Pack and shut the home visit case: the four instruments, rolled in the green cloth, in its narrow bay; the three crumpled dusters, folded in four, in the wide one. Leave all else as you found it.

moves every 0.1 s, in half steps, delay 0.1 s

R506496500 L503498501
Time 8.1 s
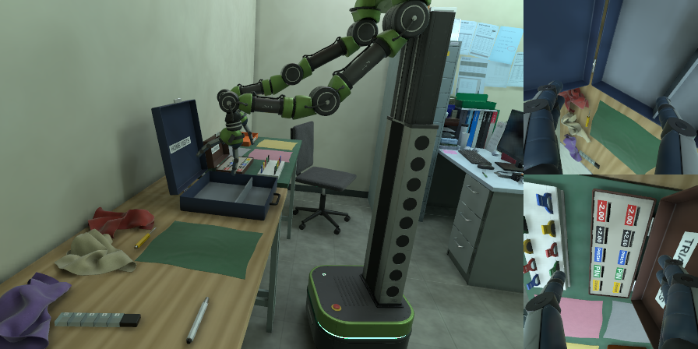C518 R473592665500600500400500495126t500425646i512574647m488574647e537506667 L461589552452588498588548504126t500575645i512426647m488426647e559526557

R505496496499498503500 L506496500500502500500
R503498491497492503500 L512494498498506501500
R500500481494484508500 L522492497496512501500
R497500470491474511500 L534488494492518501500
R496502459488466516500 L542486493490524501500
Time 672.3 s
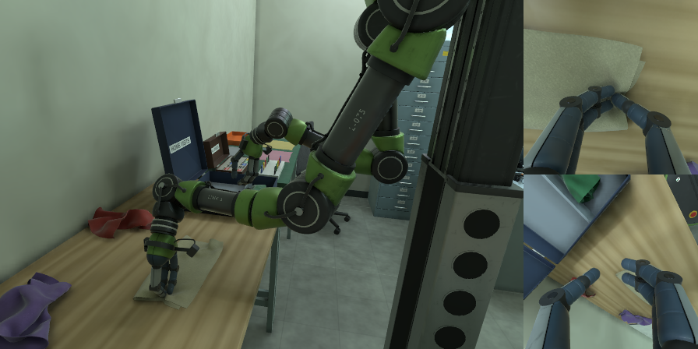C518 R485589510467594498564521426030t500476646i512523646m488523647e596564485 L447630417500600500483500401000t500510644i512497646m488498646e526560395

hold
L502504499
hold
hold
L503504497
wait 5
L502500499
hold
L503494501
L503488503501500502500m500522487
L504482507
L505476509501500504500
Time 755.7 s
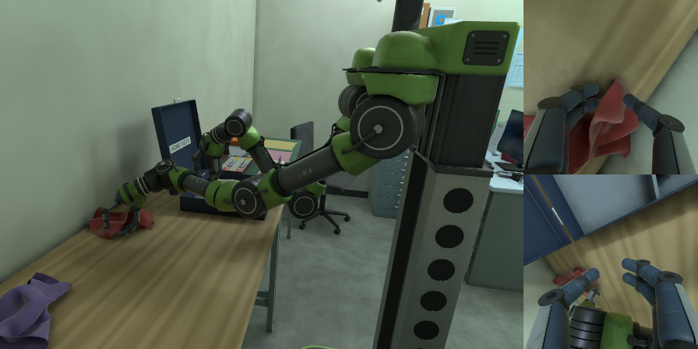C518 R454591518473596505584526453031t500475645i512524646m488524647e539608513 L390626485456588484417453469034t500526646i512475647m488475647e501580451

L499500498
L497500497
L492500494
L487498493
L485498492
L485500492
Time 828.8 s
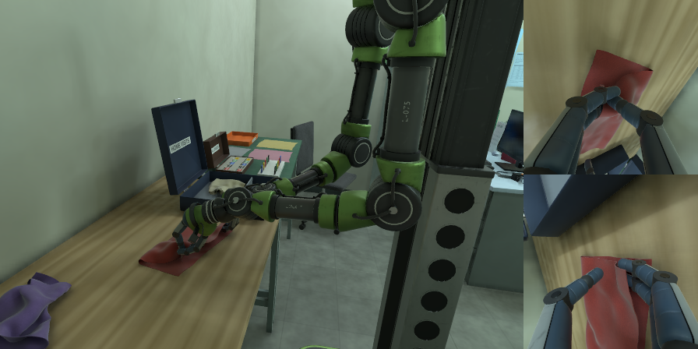C518 R469626502456579541577557473020t500481646i512519647m488518647e577562515 L452621449455587520412453505000t500502644i512504644m488496647e571561406

hold
hold
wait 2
R504498499t500495500i500504500m500505500
R508498499 L500498500497500499500
R512496498i500504500m500504500 L498496501496500499500
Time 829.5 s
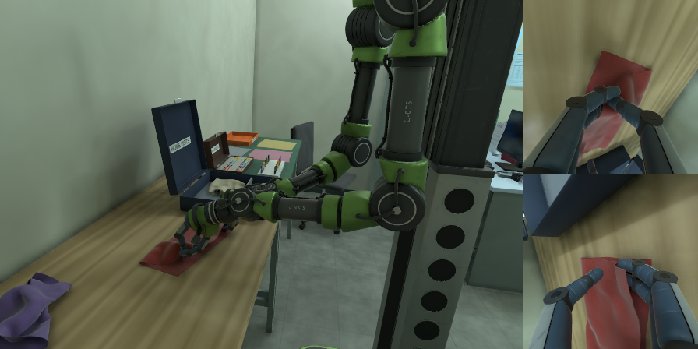C518 R469626502456579541577557473021t500480646i512519647m488519647e577562515 L453621448455587520412453505000t500502644i512504644m488496647e572561405

R518494498 L496492501494500500500
R523492499501500497500 L494490502490500501500
R529490499 L492490502488500502500
R532486500500502494500 L492490501484500503500
R534480500499502492500 L492488501482500502500
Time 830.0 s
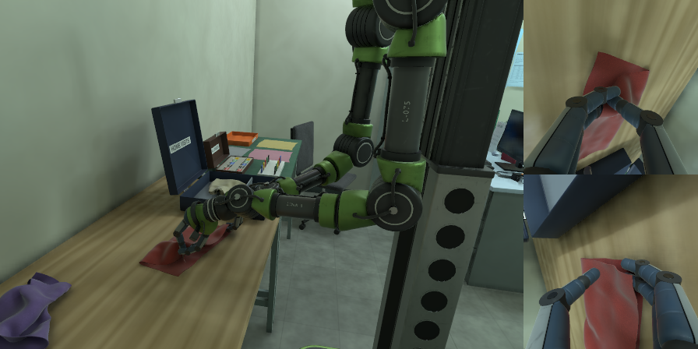C518 R472625501456580542578557473030t500476646i512523647m488523647e580562517 L452620448455588515412453508000t500502644i512504644m488496647e571561406

R533474504500504487500 L492488501480500502500
R534470508500504485500 L490488501478500503500
R530464514501506483500 L492490501474500504500
R528462521500506481500 L492492501472500505500
R524458528500508479500 L494494500470500505500
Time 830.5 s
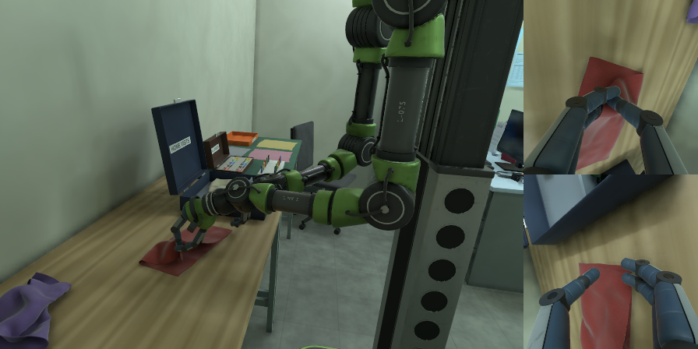C518 R479620502464583542581550471030t500476646i512523647m488523647e584562519 L450618448453588503413453514000t500501644i512504644m488496647e568562407

R519456534499508477500 L494494500468500506500
R516456537499508477500 L496496499468500504500
R516458537499506477500 L497498499468500504500
R516460537500506479500 L497500499468500506500t500474482
R514462538500504481500 L499502498468500506500
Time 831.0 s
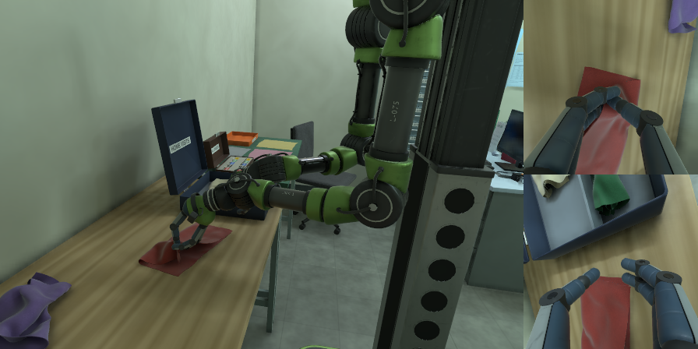C518 R483612509479588543587537467030t500476646i512523647m488523647e585562520 L448618448450585484414455524000t500501644i512504644m488496647e564562408

R513466534501502485500 L499504498470500505500
R510472531502502487500 L501504497472500505500
R507480523501502489500 L501504497478500505500
R505486515 L502502499486500502500
L502500499492500502500
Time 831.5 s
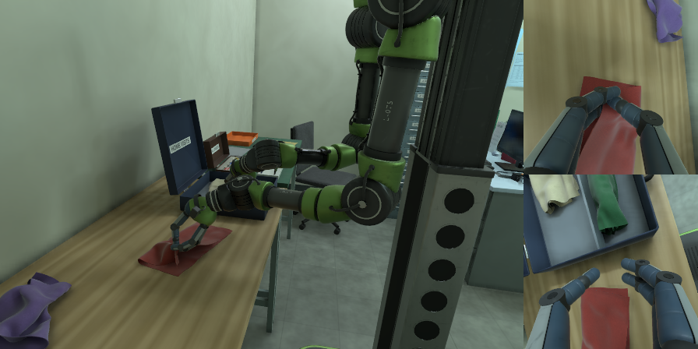C518 R485606515490589544590527465030t500476646i512523647m488523647e586562520 L448618447447578467416457533000t500501643i512504644m488496647e561562411

R503496503
hold
hold
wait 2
L503500497
L505502496
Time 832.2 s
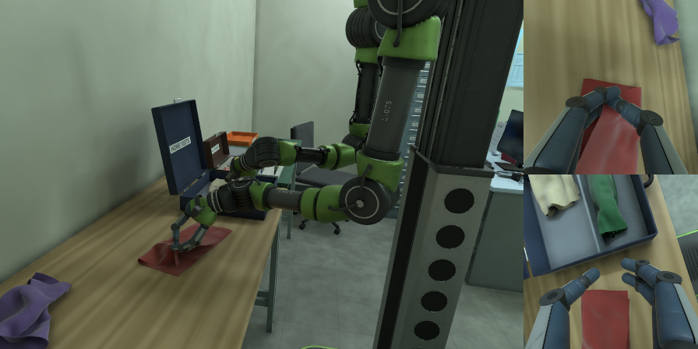C518 R486605517491589544590526464030t500476646i512523647m488523647e586562520 L448618447447577465416458535000t500501643i512505644m488496647e560562411

L506506494498498501500
L510508493499498503500
L512512490497498503500
L515514489497498505500
L515516489497498505500
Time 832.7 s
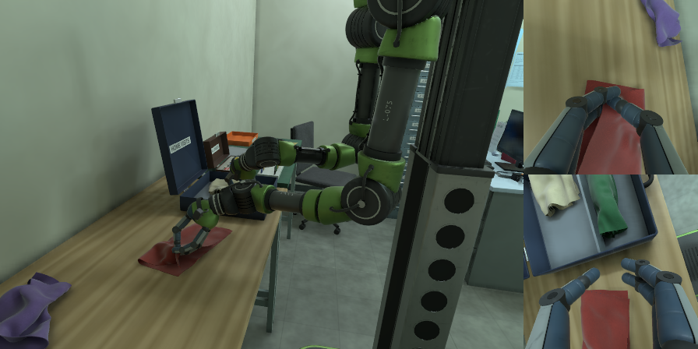C518 R486605517491589544590526464030t500476646i512523647m488523647e586562520 L449620445446576463416457534000t500501643i512505644m488496647e561562411

L516516491497498505500
L514516491497498505500
L512514492497498505500
L510514493497498505500
L511512494497498505500
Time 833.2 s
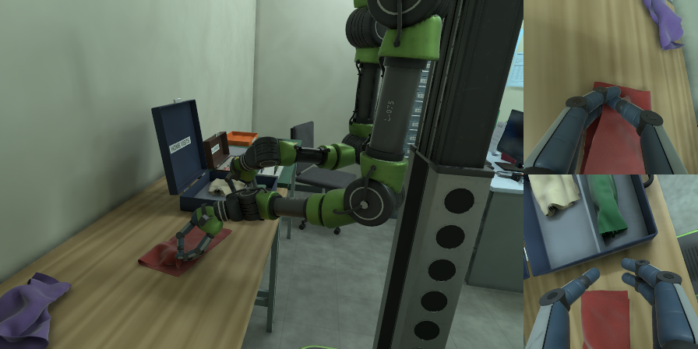C518 R486605516491589544590526464030t500476646i512523647m488523647e586562520 L452623443444573461417455534000t500501643i512505644m488496647e562562410

L510510497
L508506498
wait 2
L502500499
L502500499501500502500
hold
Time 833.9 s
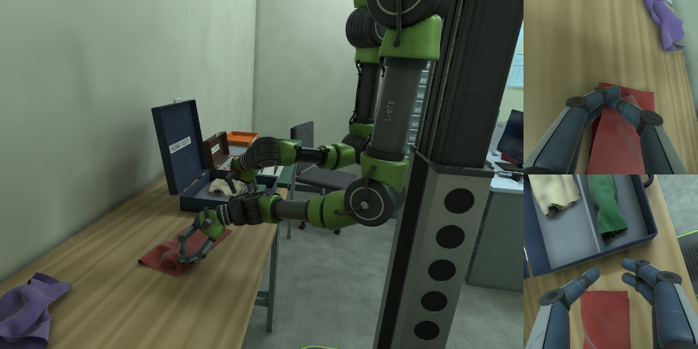C518 R486605516491589544590526464030t500476646i512523647m488523647e586562520 L453625443443572460418454534000t500501643i512505644m488496647e563562410

hold
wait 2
Lt500478485i500514491m500523487
L500498500t500493494i500500497m500508493
Lt500512501i500483502m500492499
Lt500519503i500483502m500486500
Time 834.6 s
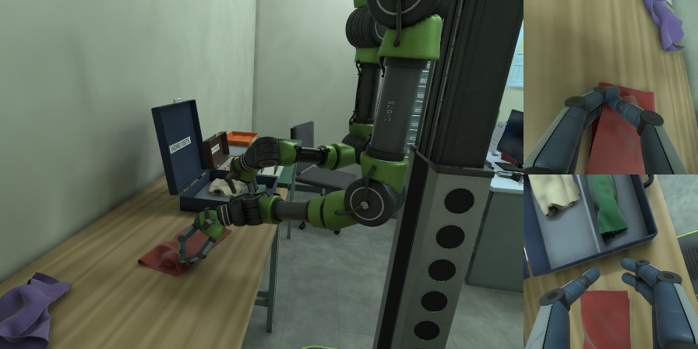C518 R486605516491589544590526464030t500476646i512523647m488523647e586562520 L453625443442572460418453534000t500502642i512501644m488495646e563562410

Lt500522504i500480503m500484501
Lt500518503m500487500
Lt500506501m500495500
Lt500499500
L500498500m500502500
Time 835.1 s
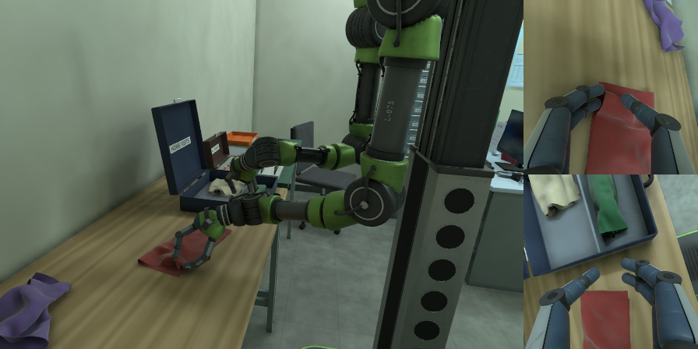C518 R486605516491589544590526464030t500476646i512523647m488523647e586562520 L453625443442572460418453534024t500521646i512481647m488480647e562562410

L497498499
L496498499m500501500
L496496499
L496496499
hold
L498498501
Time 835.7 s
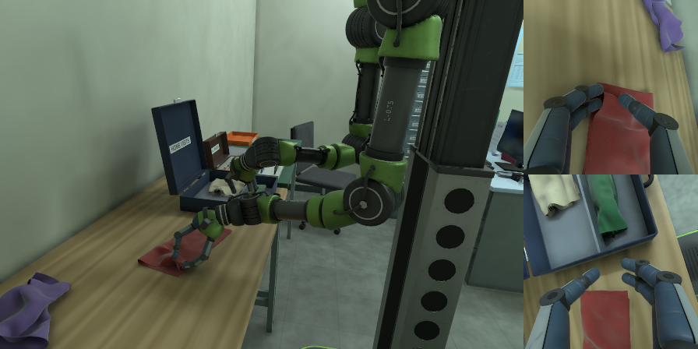C518 R486605516491589544590526464030t500476646i512523647m488523647e586562520 L452625443443572460418453534022t500520646i512481647m488481647e562562410

hold
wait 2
L499498498
L499498496
L494498495
L491498492
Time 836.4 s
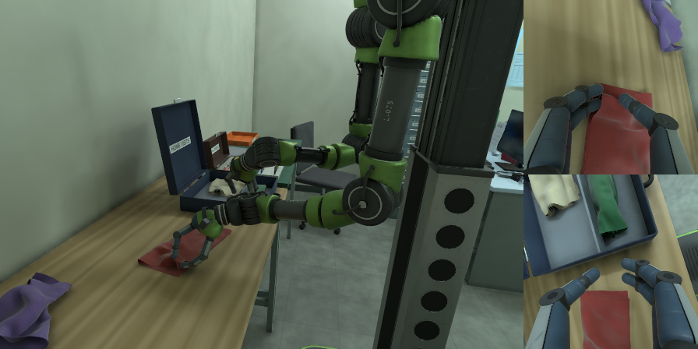C518 R486605516491589544590526464030t500476646i512523647m488523647e586562520 L451625443442572460418453534022t500520646i512481647m488481647e562562410

L488498489
L486498483
L488498481
L489498478
L492496475
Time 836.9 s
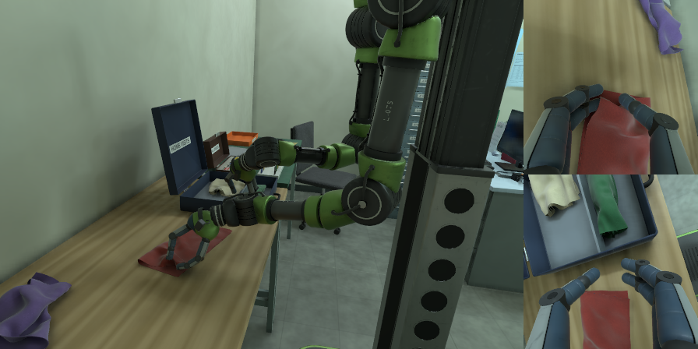C518 R486605517491589544590526464030t500476646i512523647m488523647e586562520 L449625440442572460418453534022t500520646i512481647m488481647e561562410

L493494473
L495490472503500497500
L497486471505498494500
L500482473508498491500
L500478475510498491500
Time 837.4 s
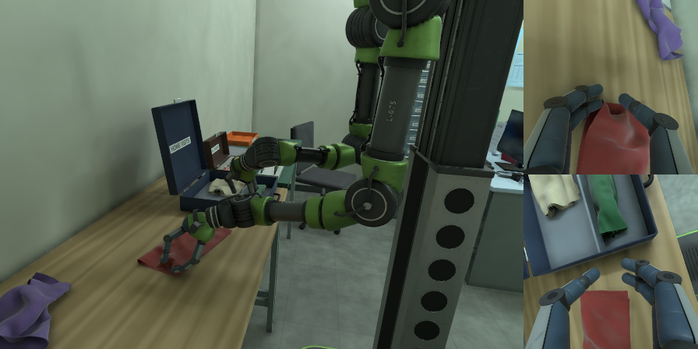C518 R486605516491589544590526464030t500476646i512523647m488523647e586562520 L447623435444573461417454533022t500520646i512481647m488481647e563562409

L502472480515496487500
L500466487516492484500
L501460497521486481500
L502456506522482478500
L502452512526480477500
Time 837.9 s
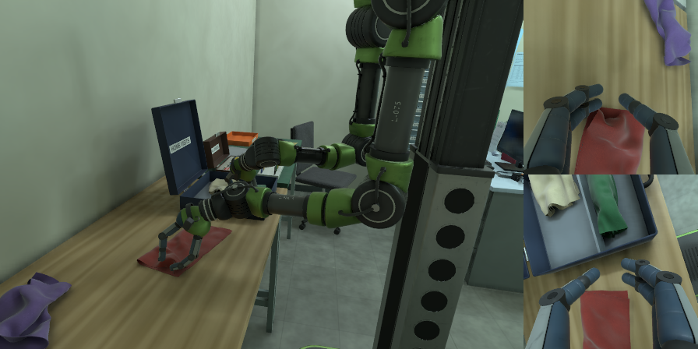C518 R486605516491589544590526464030t500476646i512523647m488523647e586562520 L447618432454582467411460523022t500520646i512481647m488481647e564562409

L502452514528478476500
L504454518531476478500
L504456520531474478500
L503460524527472481500
L504464526526470483500
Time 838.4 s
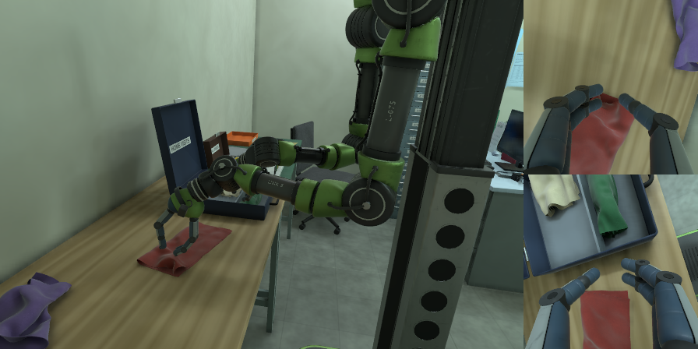C518 R486605516491589544590526464030t500476646i512523647m488523647e586562520 L448610435470593478405470504022t500520646i512481647m488481647e560562411

L503470530525466486500
L502474533524464488500
L501478531520466491500
L502482527518470492500
L502486520515476495500
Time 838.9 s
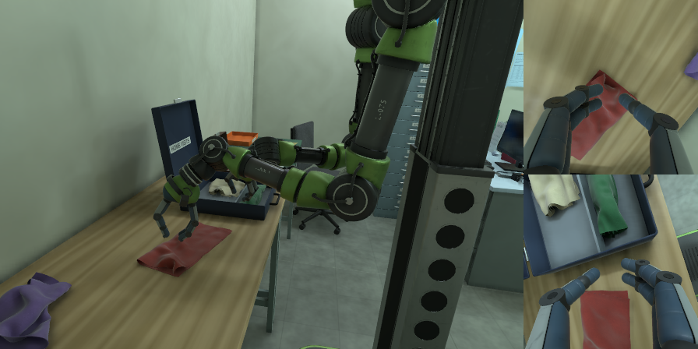C518 R486605516491589544590526464030t500476646i512523647m488523647e586562520 L448604442484598490405482475022t500520646i512481647m488481647e551561415

L502490514511484496500
L502494508506490498500
L503496503
hold
hold
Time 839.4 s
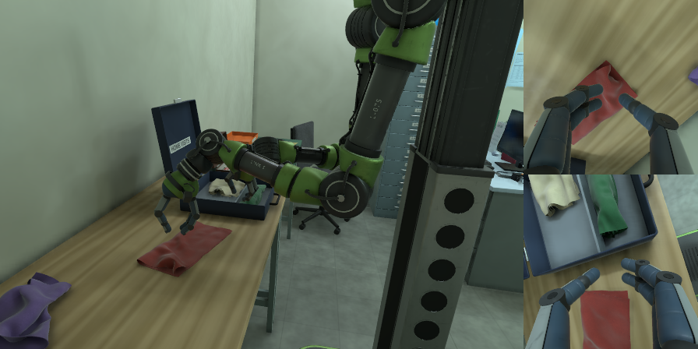C518 R486605516491589544590526464030t500476646i512523647m488523647e586562520 L448602444487599495407486465022t500520646i512481647m488481647e549560416

hold
R503498501 L501500504500496500500t500508500i500492500m500492500
L501502510500492500500t500517500i500484500m500484500
R504496505 L503506522501484497500t500524500i500476500m500476500
R504496507502500499500 L502508533501476497500t500527500i500472500m500473500
R506496511 L503510543503468495500t500528500i500471500m500471500
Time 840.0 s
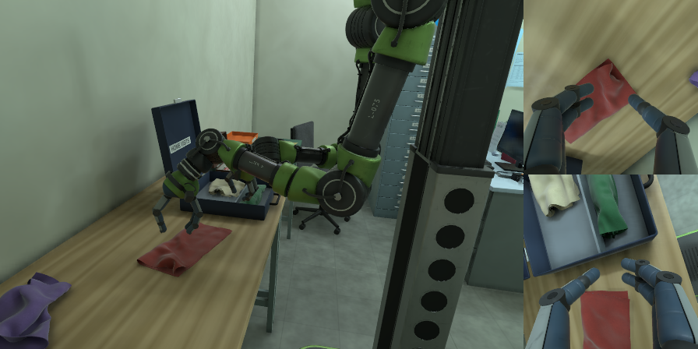C518 R486605517491589544590526464030t500476646i512523647m488523647e586562520 L448603446488599495409487460056t500538646i512464647m488464647e548560417

R508496512 L503512549503462495500t500525500i500471500m500472500
R509496514 L502514554503460495500t500520499i500480499m500480499
R509496514 L502516554505458494500
R507496515502500499500 L505520555505458494500
R507496515 L505522555505458494500m500498500
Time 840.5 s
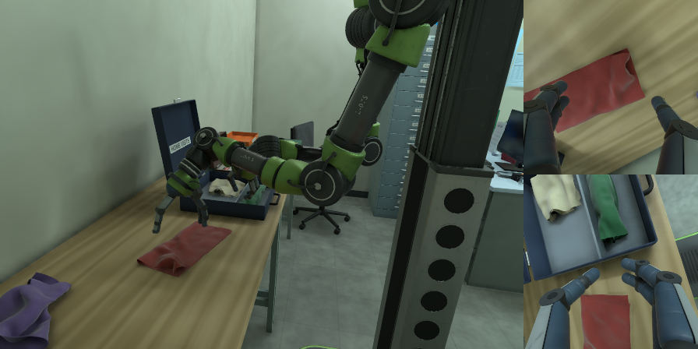C518 R487604520492589545590526465030t500476646i512523647m488523647e588561520 L449606456493600494423491437120t500569646i512432647m488432647e540558423

R506496513 L506528557505458494500
R508496512 L504532558506458494500
R508494512502502499500 L506536557507458496500
R509494514 L505536555507458496500
R509496514 L507536548505464496500
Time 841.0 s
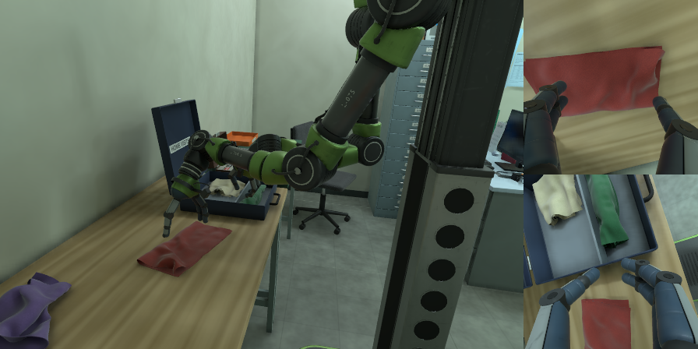C518 R488603522492589545590526465030t500476646i512523647m488523647e589561521 L450612468498600497444496417122t500570645i512431647m488431647e531553432

R509496514502500499500 L504536539505470496500
R508496512 L504538526504480499500
R508494512 L503538516504486499500
R507494510 L502534508
R505496509 L503530503
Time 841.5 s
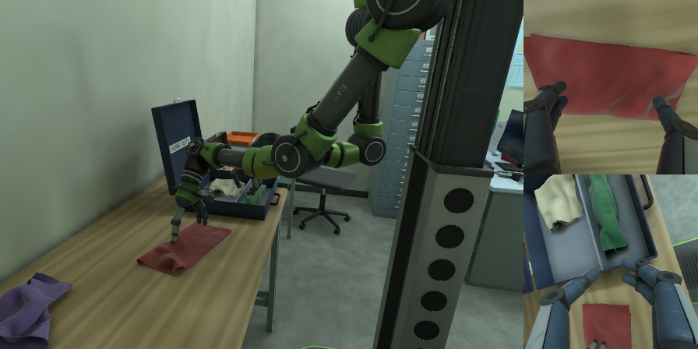C518 R489603525493588546590526465030t500476646i512523647m488523647e591561521 L450620475500600499460499408122t500570645i512431647m488431647e525548439

R504498507502500499500 L502522499
R504498505 L502516499
hold
hold
hold
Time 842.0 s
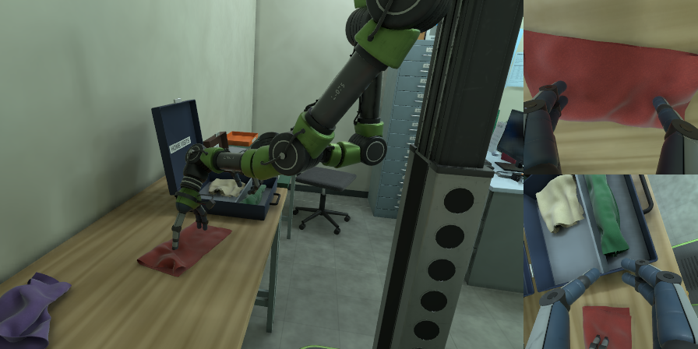C518 R490602527493588547590526465030t500476646i512523647m488523647e592561521 L450624475500600500460500408122t500570645i512431647m488431647e523547440

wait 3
R501498497 L503498497
hold
hold
L501498497
hold
hold
L501502497
L501504497
